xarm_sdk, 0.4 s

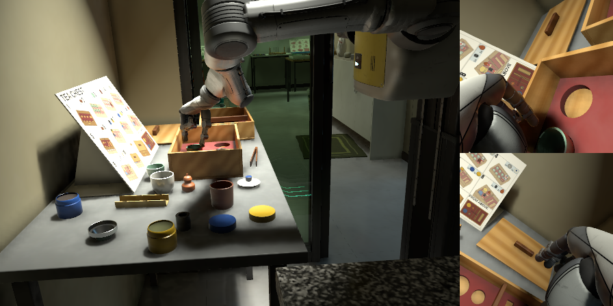R 486 -492 283, 0 0 -100, 100 0 0, 104, tips 9 -10 133, 25 112 135, 7 113 135, -11 113 131. L 603 -157 69, 16 9 -98, -78 63 -7, 38, tips 12 -13 134, 16 -84 135, 7 -49 67, -11 -47 60. Base. Camera 489 986 372, 0 -95 -30, -100 1 -5
right.set_servo_cartesian([486.4, -492.1, 283.5, -179.8, -0.2, 90.0])
right.set_gripper_position(850)
right.move_thumb(8.8, -10.0, 133.1)
right.move_index(24.9, 112.3, 134.9)
right.move_middle(6.5, 112.7, 135.3)
right.move_ring(-11.4, 113.1, 131.3)
left.set_servo_cartesian([602.9, -157.1, 68.6, -175.9, 9.9, -128.1])
left.set_gripper_position(309)
left.move_thumb(12.4, -12.6, 134.0)
left.move_index(16.0, -84.3, 135.5)
left.move_middle(6.8, -48.6, 67.5)
left.move_ring(-10.7, -46.8, 60.4)
base.move(0.0, 0.0, 0.0)

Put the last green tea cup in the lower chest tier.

right.set_servo_cartesian([486.5, -491.7, 284.3, -179.8, -0.1, 90.0])
right.move_thumb(8.8, -9.9, 133.1)
right.move_index(24.9, 112.2, 134.9)
right.move_ring(-11.4, 113.0, 131.4)
left.set_servo_cartesian([635.9, -109.6, 112.9, -177.4, 6.8, -133.5])
left.set_gripper_position(333)
left.move_thumb(12.4, -11.7, 134.0)
left.move_index(16.0, -89.6, 135.5)
left.move_middle(6.8, -47.6, 78.9)
left.move_ring(-10.7, -43.8, 70.2)
